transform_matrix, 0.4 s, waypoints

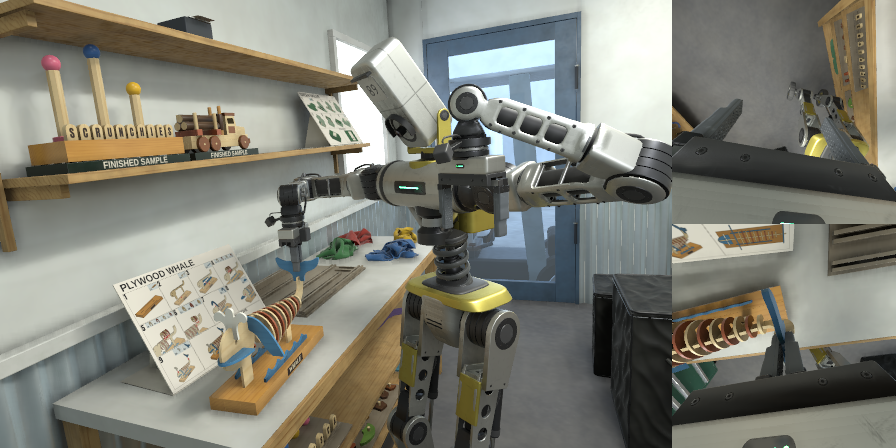R 317 -271 213, 0 0 -100, -77 -64 0, 5. L 248 328 390, 0 0 -100, 0 -100 0, 110. Base. Camera 845 876 553, -50 -85 -18, -85 52 -9
right matrix: 0.636 -0.771 -0.002 0.317 -0.771 -0.636 0.003 -0.271 -0.003 0.000 -1.000 0.213; gripper: 0.005
left matrix: 1.000 0.000 0.000 0.248 0.000 -1.000 -0.001 0.328 0.000 0.001 -1.000 0.390; gripper: 0.110
base: 0.000 0.000 0.000

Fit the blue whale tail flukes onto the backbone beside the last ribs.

right matrix: 0.636 -0.771 0.006 0.317 -0.771 -0.636 0.001 -0.271 0.004 -0.005 -1.000 0.197; gripper: 0.000
